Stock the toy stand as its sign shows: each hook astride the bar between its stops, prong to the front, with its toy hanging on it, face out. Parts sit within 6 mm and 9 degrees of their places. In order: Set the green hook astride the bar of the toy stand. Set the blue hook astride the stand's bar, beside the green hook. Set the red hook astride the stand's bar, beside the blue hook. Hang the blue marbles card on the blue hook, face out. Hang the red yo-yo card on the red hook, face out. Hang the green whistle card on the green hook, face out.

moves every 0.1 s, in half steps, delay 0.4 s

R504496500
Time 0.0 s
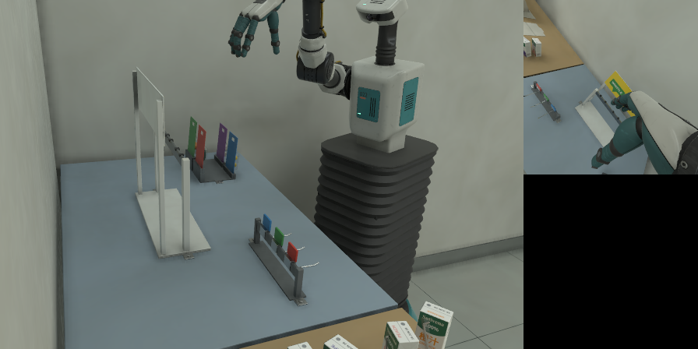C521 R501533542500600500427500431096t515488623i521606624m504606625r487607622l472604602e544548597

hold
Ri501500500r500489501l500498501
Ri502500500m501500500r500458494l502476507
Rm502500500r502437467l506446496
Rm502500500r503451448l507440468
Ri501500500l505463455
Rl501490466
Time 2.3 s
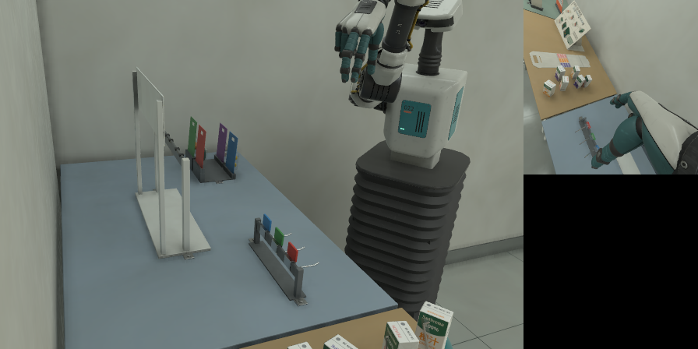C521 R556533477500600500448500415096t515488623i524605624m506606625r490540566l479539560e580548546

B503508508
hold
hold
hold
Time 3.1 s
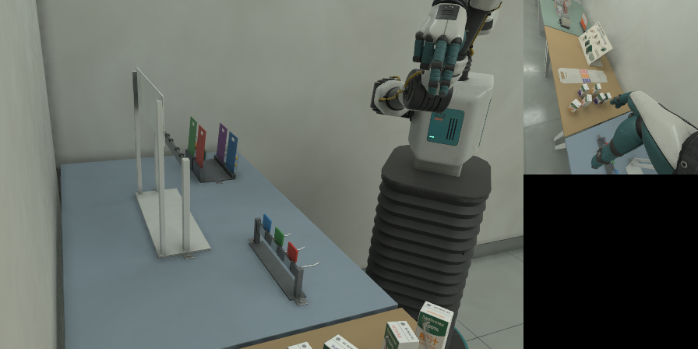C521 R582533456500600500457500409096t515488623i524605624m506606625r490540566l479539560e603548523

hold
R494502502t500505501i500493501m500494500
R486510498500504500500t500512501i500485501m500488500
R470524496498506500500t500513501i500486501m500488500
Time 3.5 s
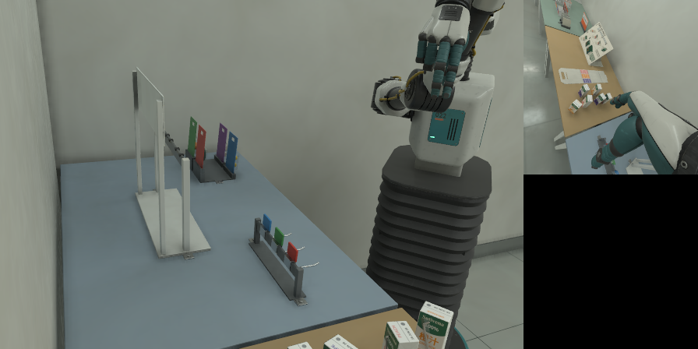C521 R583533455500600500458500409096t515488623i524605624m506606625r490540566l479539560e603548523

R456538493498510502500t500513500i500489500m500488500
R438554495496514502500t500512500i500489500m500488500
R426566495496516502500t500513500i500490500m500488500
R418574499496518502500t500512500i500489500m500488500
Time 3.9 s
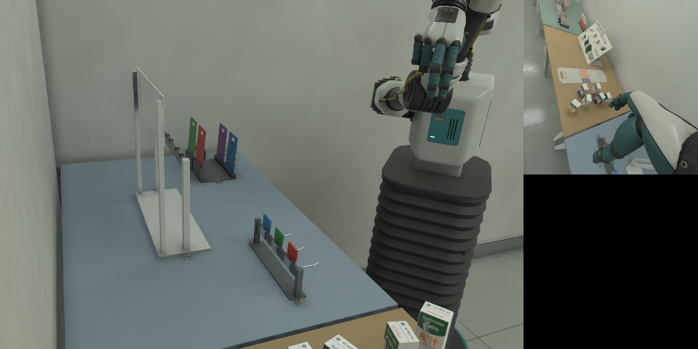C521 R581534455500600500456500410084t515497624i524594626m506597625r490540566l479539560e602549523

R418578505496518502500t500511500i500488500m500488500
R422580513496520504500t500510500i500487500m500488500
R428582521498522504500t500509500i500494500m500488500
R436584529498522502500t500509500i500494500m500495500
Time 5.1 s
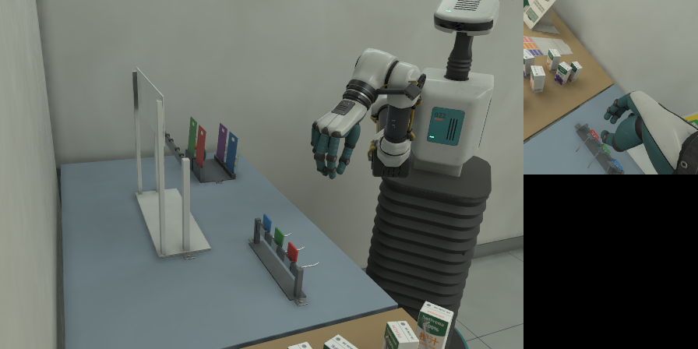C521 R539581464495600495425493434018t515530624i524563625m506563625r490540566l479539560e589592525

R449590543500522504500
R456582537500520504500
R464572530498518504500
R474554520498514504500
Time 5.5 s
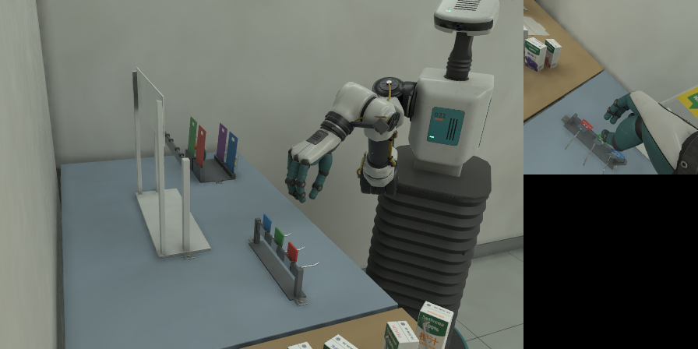C521 R528599473492600495416490447018t515530624i524564626m506563625r490540566l479539560e585608532

R484538512500510504500
R494518504500506502500
hold
hold
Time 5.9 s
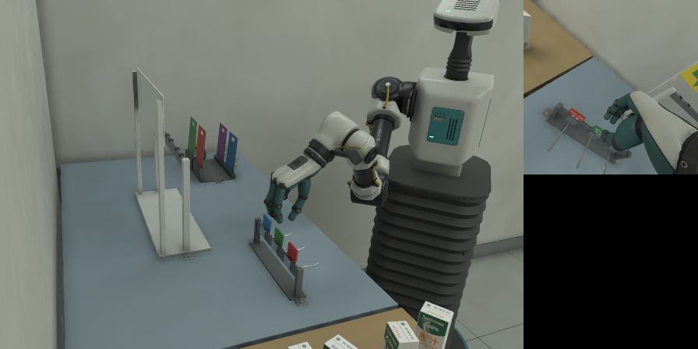C521 R519616480489599495410488459018t515530624i523564626m506563625r490540566l478539560e583620541

hold
hold
hold
R506494502
R506492502
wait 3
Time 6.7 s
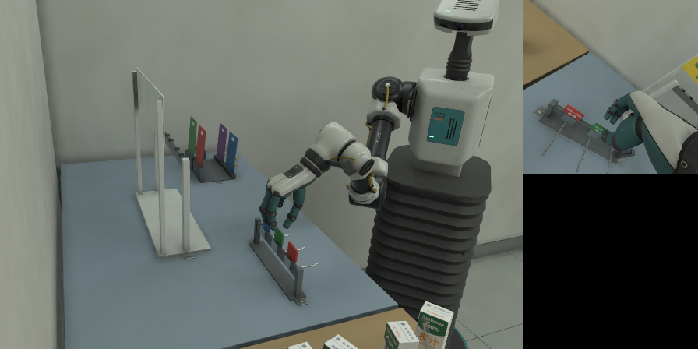C521 R517620481488599495408487462018t515530624i523564626m506563625r490540566l478539560e582623544

R502510500t500505500i500494500m500495500
R500524500
R500532500t500505500i500493500m500495500
R500528500t500504500i500493500m500495500
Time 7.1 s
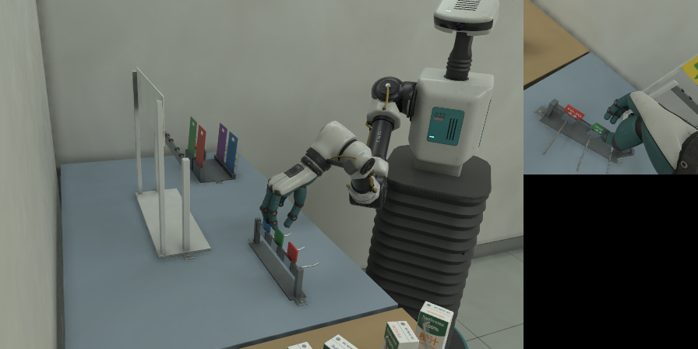C521 R518619481488599495408487462018t515530624i523564626m506563625r490540566l478539560e583623544

R502520500t500504500i500493500m500495500
R502512500t500504500i500494499m500494500
R502504500t500503499m500498499
Rt501511496i498493497m500496497r500500498l500500498
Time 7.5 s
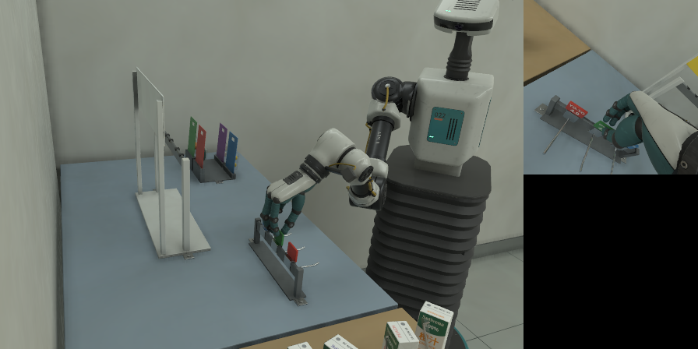C521 R517624481488599495408487462007t515535624i524557626m506558626r490540566l478539560e583625545

R504496502t502518493i497491496m500494496r500500497l501500497
R504488502t502520492i497489496m499493496r500500497
R504474502t502520492i497488495m499492496r500500497l501501497
R504458502r500500497
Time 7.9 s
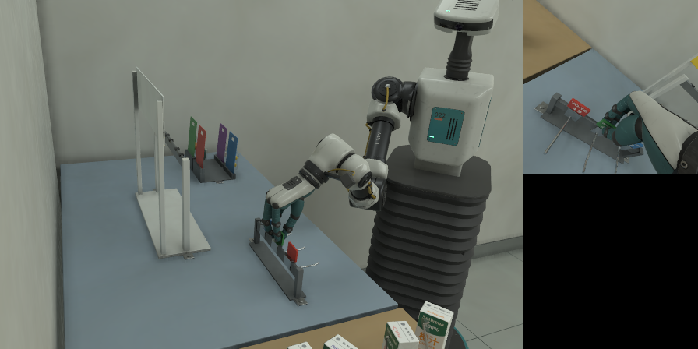C521 R517627480487599495408486462002t515536625i524553626m506554625r490540566l478539560e584626546

R506440502r500500497l500500498
R504426502r500500497l500500498
R486416510
R462416522502502498500r500501497l500501498
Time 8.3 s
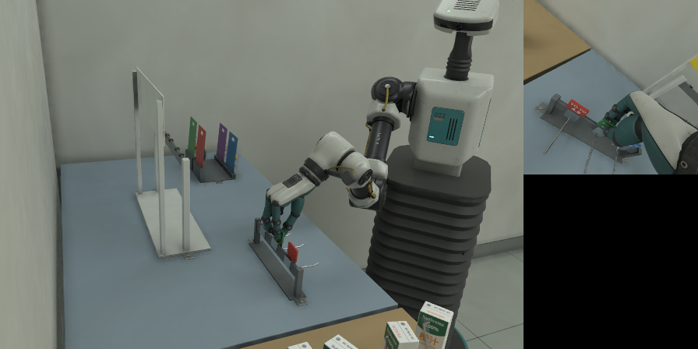C521 R517624481488599495408487462000t515538624i524552626m506553625r490540562l479540556e583626546

R438418531
R424420537502502498500
R417424541502500498500t503520492r500501499l500501499
R417426543502500498500
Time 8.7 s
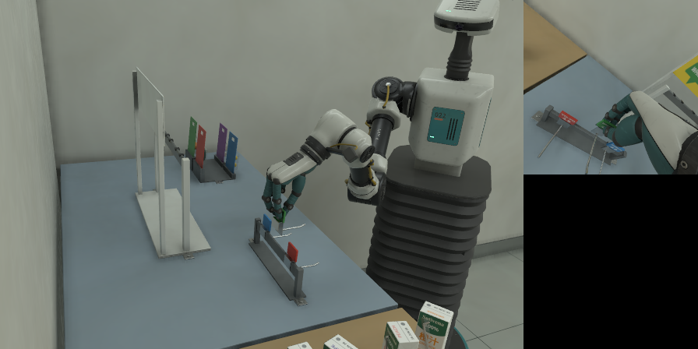C521 R516611482488599495408487462000t515538624i524552626m506553625r490540559l479540553e581620541

R417430543
R417432543r499501499l500500499
R415432545500500500500
R413434547
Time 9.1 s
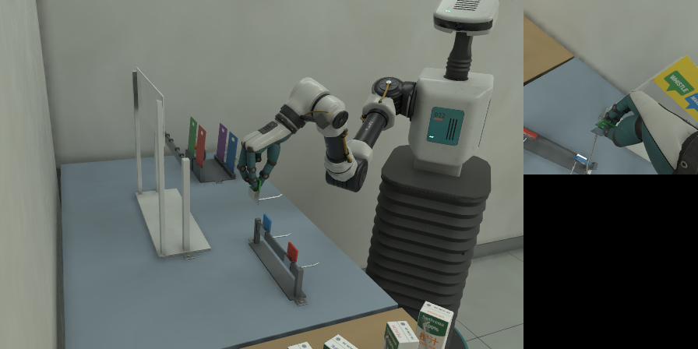C521 R500596489490599497408489463000t515538624i524552626m506553625r490541557l478541552e566609541

R411438549500500498500
R413444547
R417456543
R426470535498500500500
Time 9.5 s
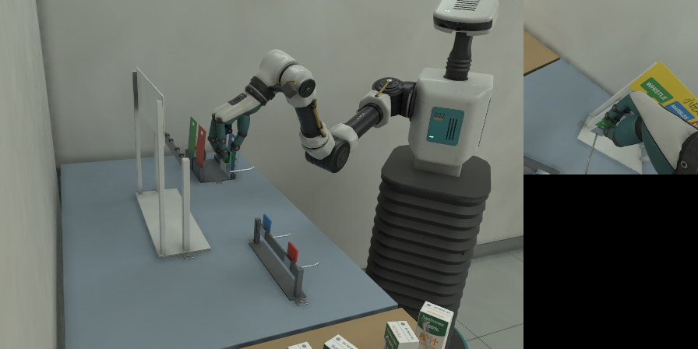C521 R485585497490600497408490462000t515538624i524552626m506553625r490542556l478542551e552596545

R442488521
R460500512
R482504504
hold
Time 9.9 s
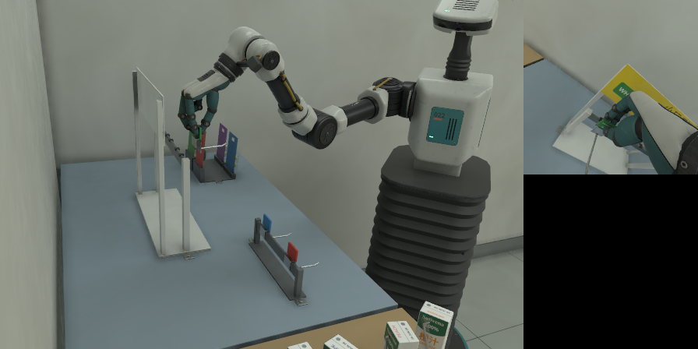C521 R465574507492600498408492462000t515538624i524552626m506553625r490542556l478542551e542582549

hold
hold
R504504502496506500500
R504512504494510500500
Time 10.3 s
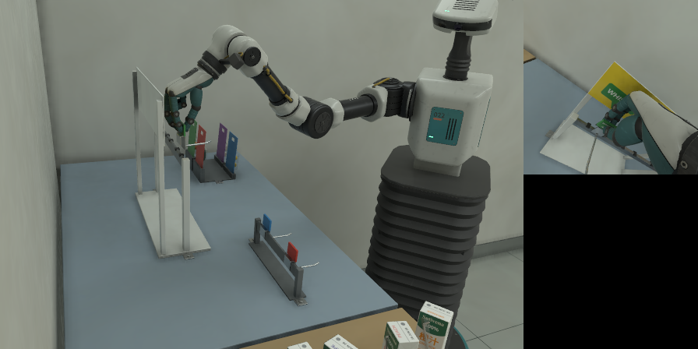C521 R457574509493600497408492462000t515538624i524552626m506553625r490542556l478542551e539575552

R504516504494508500500
R502514502t504520492r500501500
R498508498
R494502496
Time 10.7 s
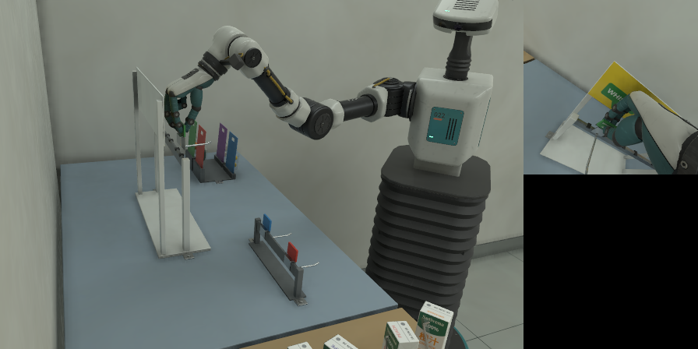C521 R458575509492600496407491465000t515538624i524552626m506553625r490542556l478542551e539576552

R496498498
R500500500
R502508502
R504514502
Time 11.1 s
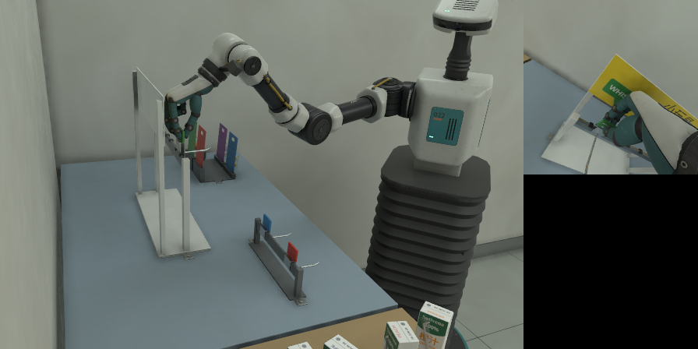C521 R457578509492600494406491467000t515538624i524552626m506553625r490543556l478542551e539580553

R506518504498500504500
R506518504496500506500
R508516504496500508500
R508510504496500508500
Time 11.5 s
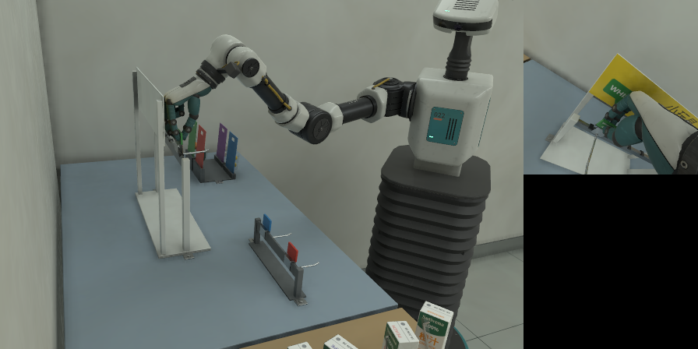C521 R456580508492600494406491467000t515538624i524552626m506553625r490543556l478542551e539579553

R508504502498500506500
hold
hold
hold
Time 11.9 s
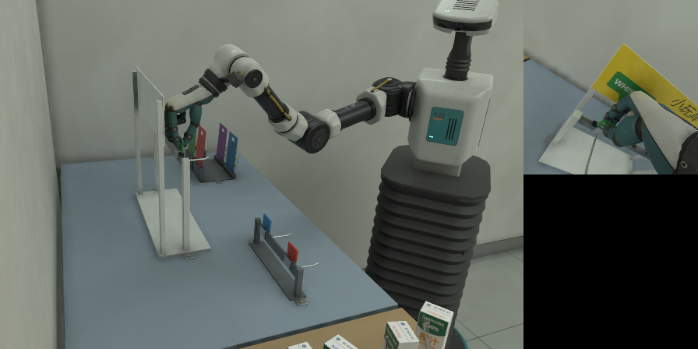C521 R457584509488599492406486467000t515538624i524552626m506553625r490543556l478542551e538587555

Rt503516495i498491497m500495498
Rt501505498i499497499m500498499
R506496502t500499500i500501500m500501500
Rt500497500i500503500m500503500
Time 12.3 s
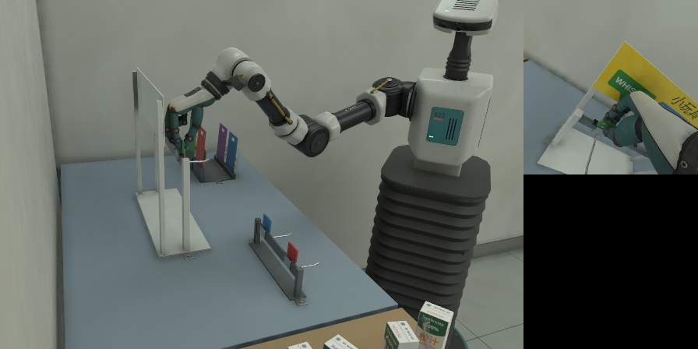C521 R457584509486599491407484467000t515538624i524552626m506553625r490543556l478542551e538590556

Rt500495500i500505500m500505500
Rt500491500i499511499m500509500r500499502l501499504
Rt500495500i499509499m500507500r500498506l500499503
Rr500499504l501498506
Ri500501500l500499503
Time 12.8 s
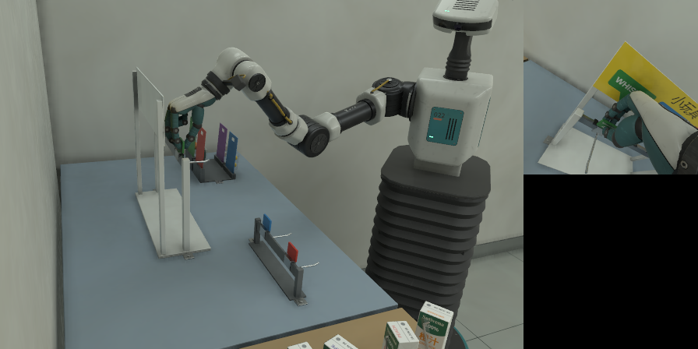C521 R457584509487599491407484467005t515536624i524555626m506556625r490543556l478542551e538590556

Rr500500502l500500503
R504494502l500500502
R504484502r500500502l501499502
R504472502r500500502l501500501
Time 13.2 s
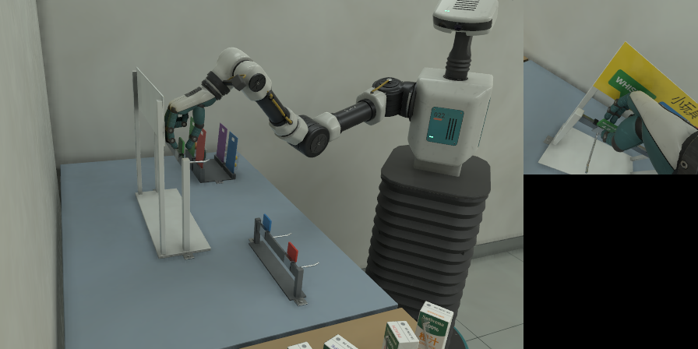C521 R457584509487599491407484467019t515530624i523564625m506564625r490541561l478539556e538590556

R510454504r500500502l501500501
R520444508r500500502
R536448506500500502500l500500501
R552464501r500499501
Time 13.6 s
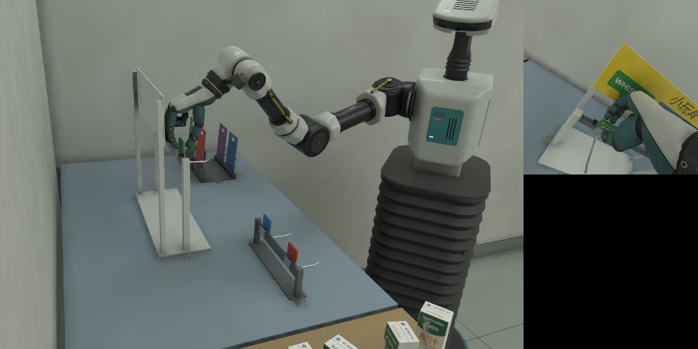C521 R457583509487599491407484467019t515530624i523564625m506564625r490541563l478539558e538589556

R568492493502498502500r500499501
R578518485
R586544479504498500500
R588560477
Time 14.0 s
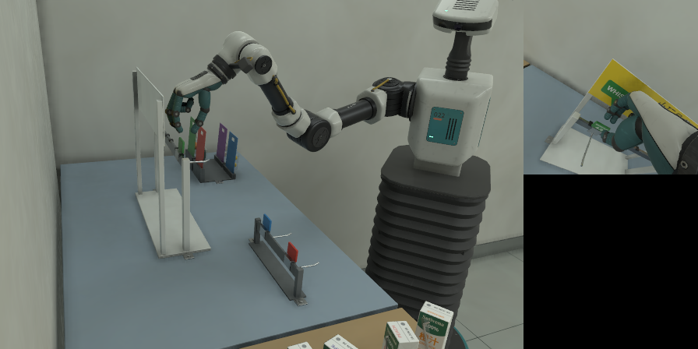C521 R462574510486599491407484467019t515530624i523564625m506564625r490541565l479539559e539585554

R590572477504498498500
R588576479
R586578479502498498500
R582580479502496498500
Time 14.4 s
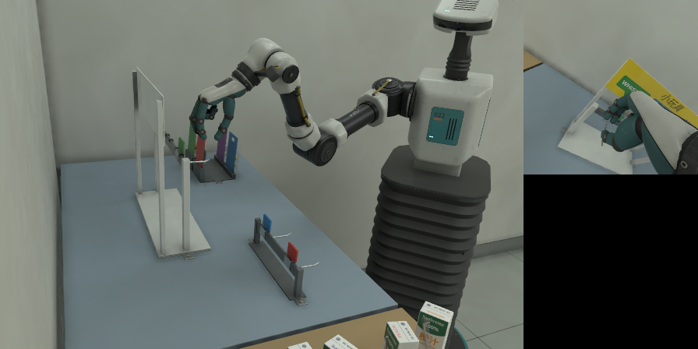C521 R475577507485599492407483466019t515530624i523564625m506564625r490540566l478539560e544594552

R582584479
R576584481502496498500
R566580483
R552572487502498498500
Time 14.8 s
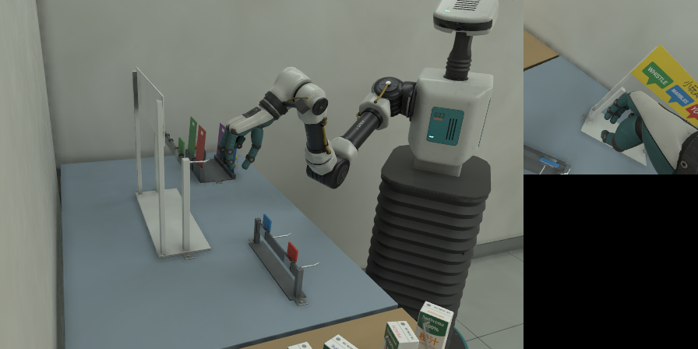C521 R494595502486599494408484465019t515530624i523564625m506564625r490540566l478539560e554611551

R534556490
R520540494
R510520496500498500500
hold
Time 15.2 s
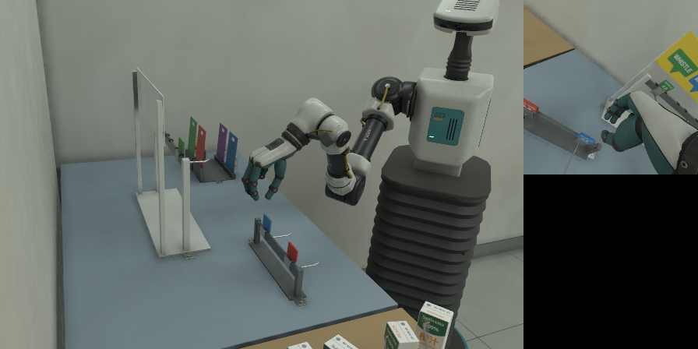C521 R508612498487599495408486463019t515530624i523564625m506564625r490540566l478539560e568624552

R502496500
hold
hold
hold
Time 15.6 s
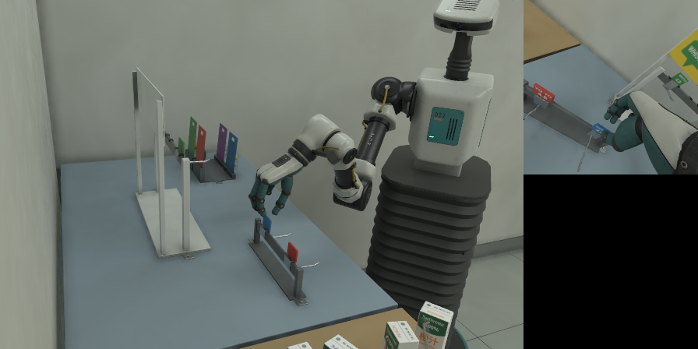C521 R511620496487599495409486462019t515530624i523564625m506564625r490540566l478539560e575630554

R500508502500502500500t500505500i500495500m500495500
R500520504498504500500
R500530504i500495500m500495500
R500530502500502500500t500504500i500495500m500495500
R500522500t500504500i500495500m500495500
R502512500t500504500i500495500m500495500
Rt500504500i500495500m500495500
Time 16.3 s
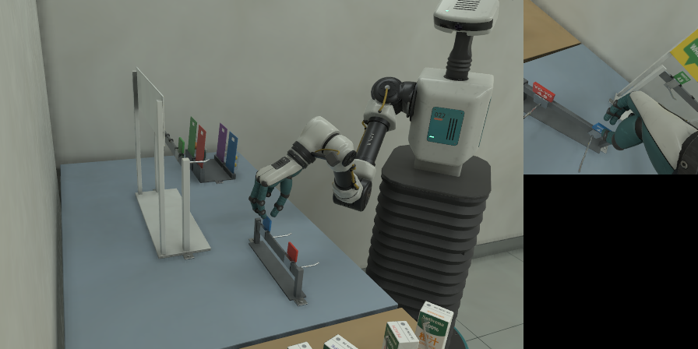C521 R511622497487599495408486463012t515533624i524560625m506560625r490540566l478539560e575630555

R504500502t500504499i500498499m500498499
Rt501512495i499495497m499496496r500500497l500500498
Rt502519492i498492496m499493495l501500497
R502492500t502519492m499492495r500500497
